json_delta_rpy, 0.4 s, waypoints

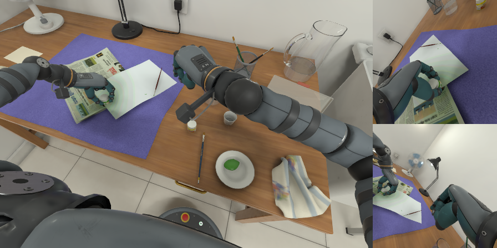R 447 163 966, 37 48 -79, 49 63 61, 0, tips 21 44 80, 17 47 124, 6 44 75, -10 40 66, -22 38 59. L 417 456 777, 0 0 -100, -84 55 0, 20, tips 16 -28 125, 24 -61 125, 7 -65 126, -10 -43 56, -22 -42 51. Camera 119 25 1281, 50 17 -85, 32 -95 0

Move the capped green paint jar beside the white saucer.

{"right": {"position": {"x": 0.0, "y": -0.1, "z": 0.2}, "thumb": {"thumb_x": -0.1, "thumb_y": 0.1, "thumb_z": 0.2}, "index": {"index_x": -0.3, "index_y": 1.1, "index_z": 0.3}, "middle": {"middle_x": 0.0, "middle_y": 0.0, "middle_z": -0.1}, "ring": {"ring_x": 0.0, "ring_y": 0.0, "ring_z": -0.1}, "little": {"little_x": 0.1, "little_y": 0.0, "little_z": -0.1}}, "left": {"position": {"x": -3.8, "y": -4.0, "z": 0.0}, "rotation": {"roll": -0.3, "pitch": 0.2, "yaw": -13.2}, "grip": 0.04, "thumb": {"thumb_x": -0.1, "thumb_y": -12.5, "thumb_z": -3.2}, "index": {"index_x": -1.5, "index_y": 5.5, "index_z": -1.5}, "middle": {"middle_x": -1.1, "middle_y": 9.5, "middle_z": -3.6}, "ring": {"ring_x": 0.6, "ring_y": 1.2, "ring_z": 1.3}, "little": {"little_x": 0.9, "little_y": 1.4, "little_z": 1.3}}}
